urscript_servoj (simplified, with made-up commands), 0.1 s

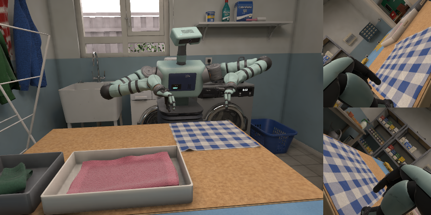R joints 58 67 -38 138 53 -76 80, 514 -123 895, 38 18 -91, 82 39 42, 19, tips 13 17 104, 13 61 105, 5 37 62. L joints 96 89 -86 140 35 -52 101, 512 167 894, 39 -18 -90, -82 38 -43, 19, tips 13 -17 105, 13 -62 105, 5 -36 62. Torso joints 129. Base. Camera 1480 -252 1161, -96 8 -25, 9 100 -2
right: servoj([1.0040, 1.1731, -0.6578, 2.4145, 0.9182, -1.3348, 1.4020])
right: rq_move(195)
right: set_thumb([0.013, 0.017, 0.104])
right: set_index([0.013, 0.061, 0.105])
right: set_middle([0.005, 0.037, 0.062])
left: servoj([1.6679, 1.5523, -1.5066, 2.4489, 0.6033, -0.9136, 1.7546])
left: rq_move(194)
left: set_thumb([0.013, -0.017, 0.105])
left: set_index([0.013, -0.062, 0.105])
left: set_middle([0.005, -0.036, 0.062])
set_torso([0.129])
set_base([0.000, 0.000, 0.0000])

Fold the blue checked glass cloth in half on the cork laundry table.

right: servoj([1.0057, 1.1732, -0.6574, 2.4168, 0.9204, -1.3390, 1.4047])
right: rq_move(196)
right: set_index([0.012, 0.061, 0.106])
left: servoj([1.6682, 1.5556, -1.5061, 2.4518, 0.6027, -0.9134, 1.7553])
left: rq_move(193)
left: set_index([0.013, -0.061, 0.105])
set_base([0.000, 0.000, 0.0004])
